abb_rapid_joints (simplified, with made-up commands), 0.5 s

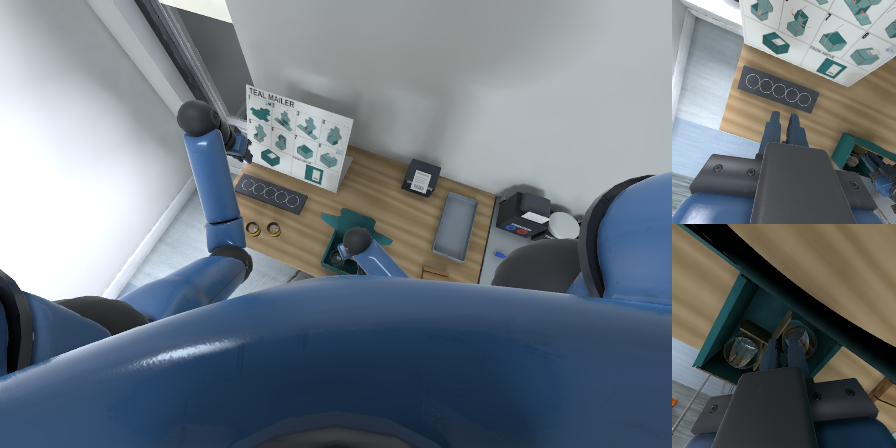R joints -33 -19 109 -6 -84 17, 315 -94 851, 16 -3 -99, 27 -96 7, 15. L joints 2 20 108 7 -111 -18, 575 204 1084, 28 -10 -95, -33 -94 0, 14. Torso joints 797. Base. Camera 86 -7 1697, 37 -5 -93, -12 -99 0
T_ROB_R: MoveAbsJ [-32.7,-18.7,109.2,-6.3,-83.7,17.3], v10, fine, tool0;
T_ROB_R: g_MoveTo 15.4;
T_ROB_L: MoveAbsJ [1.5,19.9,107.8,6.8,-111.1,-17.6], v10, fine, tool0;
T_ROB_L: g_MoveTo 13.7;
Set_torso [796.5];
Set_base [0.0,0.0,0.0];

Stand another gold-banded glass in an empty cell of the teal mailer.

T_ROB_R: MoveAbsJ [-34.8,-19.7,116.4,-6.5,-90.1,18.7], v60, fine, tool0;
T_ROB_L: MoveAbsJ [1.5,19.9,107.8,6.8,-111.2,-17.6], v10, fine, tool0;
Set_base [-0.2,0.0,0.0];
